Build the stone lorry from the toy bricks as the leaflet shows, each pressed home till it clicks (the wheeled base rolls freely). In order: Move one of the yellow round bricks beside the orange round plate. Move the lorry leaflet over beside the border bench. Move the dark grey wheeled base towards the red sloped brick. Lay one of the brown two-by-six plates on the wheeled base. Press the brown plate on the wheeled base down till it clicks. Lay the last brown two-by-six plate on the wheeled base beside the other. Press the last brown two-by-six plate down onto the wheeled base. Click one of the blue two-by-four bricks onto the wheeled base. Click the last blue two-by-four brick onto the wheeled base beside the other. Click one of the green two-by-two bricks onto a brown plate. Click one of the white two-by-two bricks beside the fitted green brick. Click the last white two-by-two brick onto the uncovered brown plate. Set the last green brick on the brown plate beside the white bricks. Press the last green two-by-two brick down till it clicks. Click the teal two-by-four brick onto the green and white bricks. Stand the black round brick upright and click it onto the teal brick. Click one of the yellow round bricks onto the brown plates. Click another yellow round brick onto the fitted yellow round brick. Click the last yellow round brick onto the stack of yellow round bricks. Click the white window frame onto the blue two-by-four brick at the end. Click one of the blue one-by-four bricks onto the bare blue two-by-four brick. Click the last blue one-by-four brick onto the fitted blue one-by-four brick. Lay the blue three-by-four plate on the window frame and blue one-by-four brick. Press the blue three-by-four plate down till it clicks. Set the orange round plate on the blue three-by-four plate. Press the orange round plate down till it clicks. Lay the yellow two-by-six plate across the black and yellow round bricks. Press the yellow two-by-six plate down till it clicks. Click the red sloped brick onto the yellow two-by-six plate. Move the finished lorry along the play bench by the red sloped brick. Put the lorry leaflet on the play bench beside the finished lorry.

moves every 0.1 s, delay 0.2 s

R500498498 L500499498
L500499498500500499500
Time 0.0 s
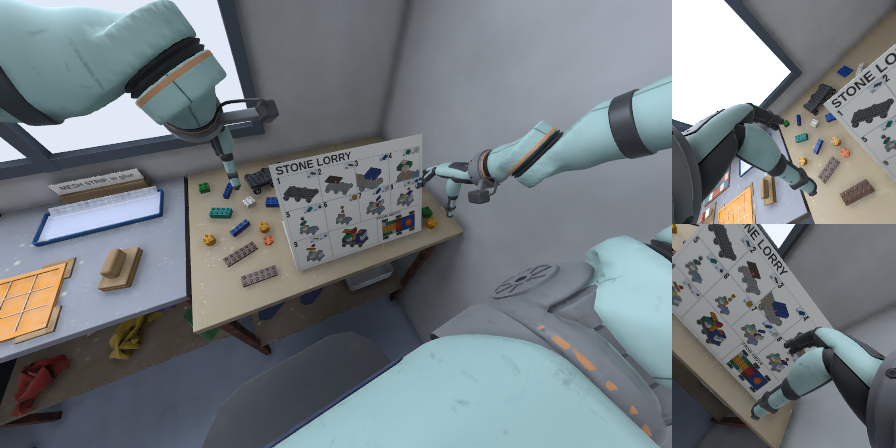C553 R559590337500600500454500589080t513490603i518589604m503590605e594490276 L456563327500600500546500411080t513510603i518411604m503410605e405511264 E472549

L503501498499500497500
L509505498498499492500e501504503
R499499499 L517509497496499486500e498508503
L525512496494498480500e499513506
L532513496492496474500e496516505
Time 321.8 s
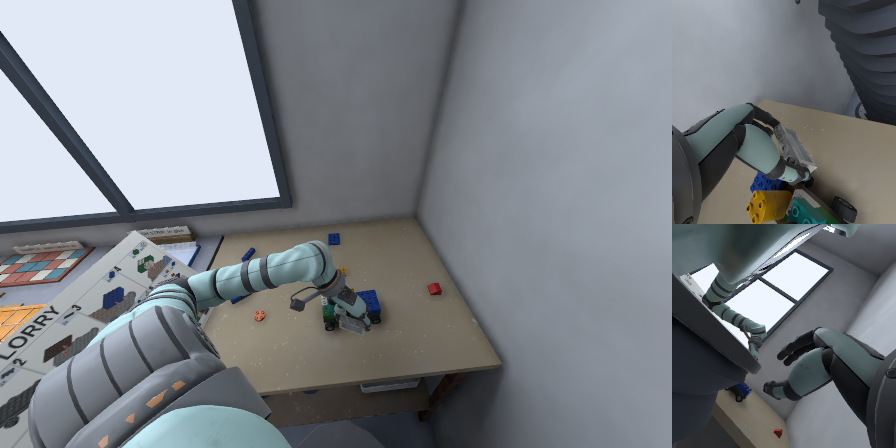C538 R545616242456550575475414543035t513516604i518563606m504564605e547608134 L503632317500600500407500537040t513497605i512426606m505463553e412596314 E540535

L500522499500500500500
L500515499
L500507500
L500501500
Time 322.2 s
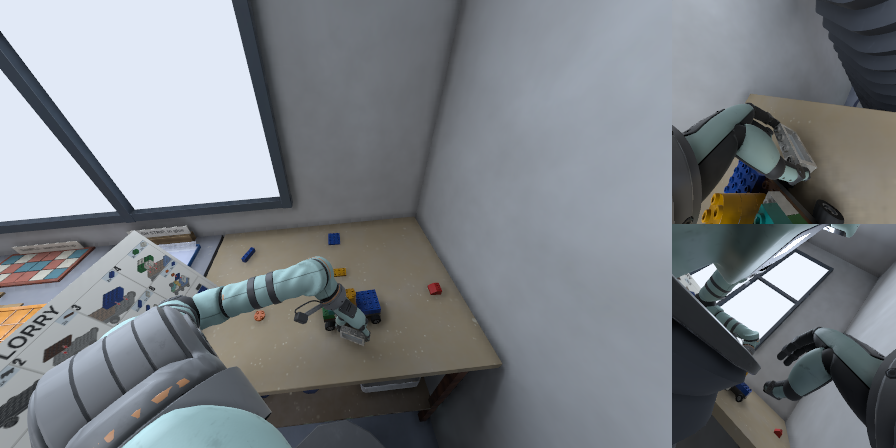C538 R545616242456550575475414543035t513516604i518563606m504564605e547607134 L503644317500600500407500537040t513497605i512426606m505463553e413603308 E540535

hold
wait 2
L500501499
L500504499
L500504500
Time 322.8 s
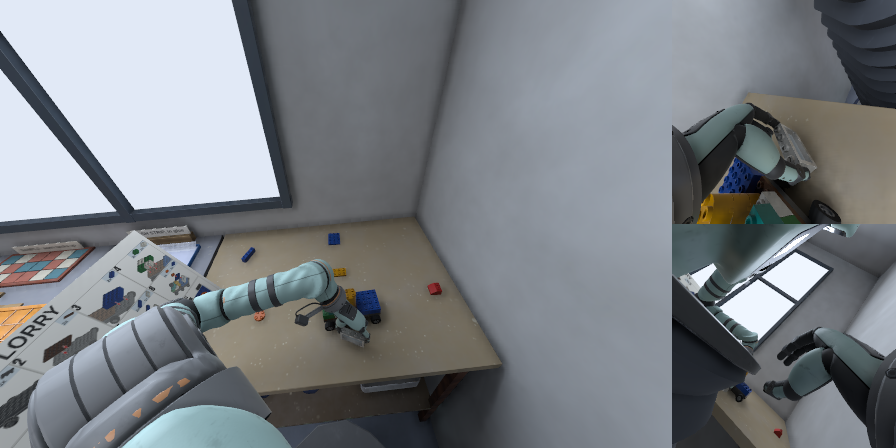C538 R545616242456550575475414543035t513516604i518563606m504564605e547607134 L503645317500600500407500537040t513497605i512426606m505463553e413604307 E540535

L500504500
hold
hold
hold
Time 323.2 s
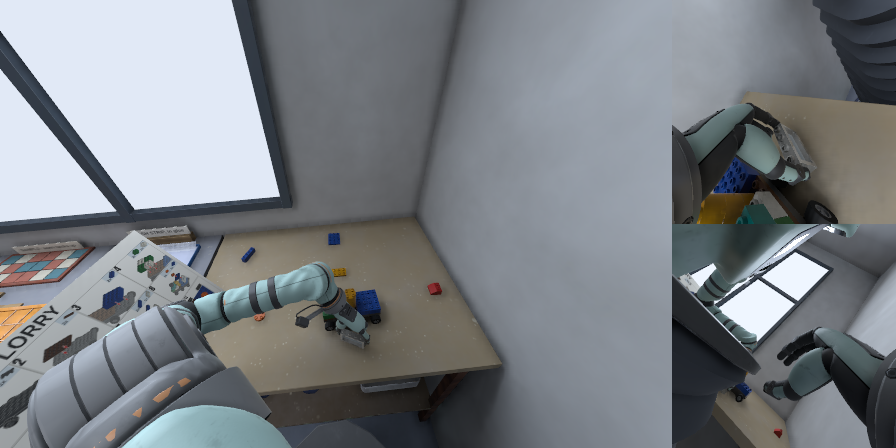C538 R545616242456550575475414543035t513516604i518563606m504564605e547607134 L503648317500600500407500537040t513497605i512426606m505463553e413605306 E540535

Lt500494500i500506500
Lt499500500i500501500
Lt500501500i500499500
Lt500501500i500498500
Lt500502500i500498500
Lt500503500i500497500
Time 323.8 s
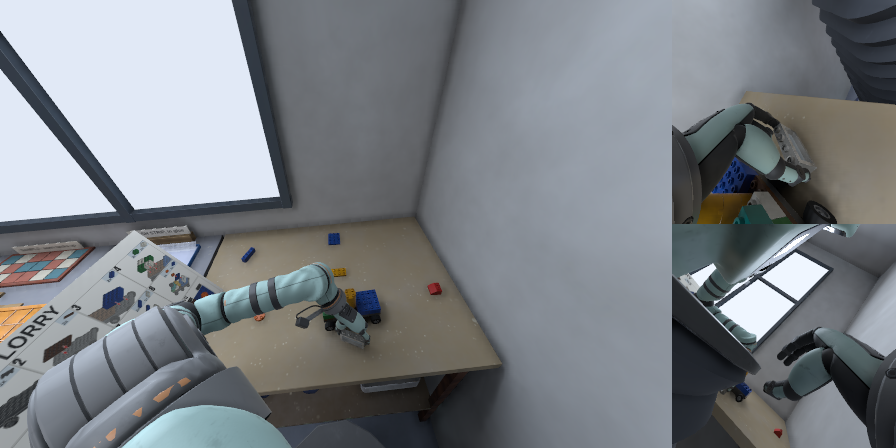C538 R545616242456550575475414543035t513516604i518563606m504564605e547607134 L503648317500600500407500537042t512498605i512424605m505463553e413605306 E540535

Lt500503500i500496500
Lt500503500i500496500m500501504
Lm500501506
Lm500501506
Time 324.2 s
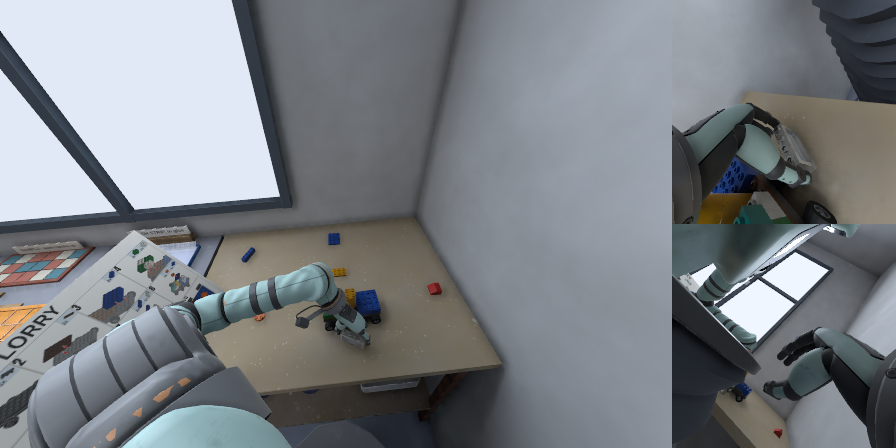C538 R545616242456550575475414543035t513516604i518563606m504564605e547607134 L503648317500600500407500537046t512501605i512422605m505463553e413605306 E540535

L500497499m500500505
L500493499
L500488500m500500502
L500483500500500499500
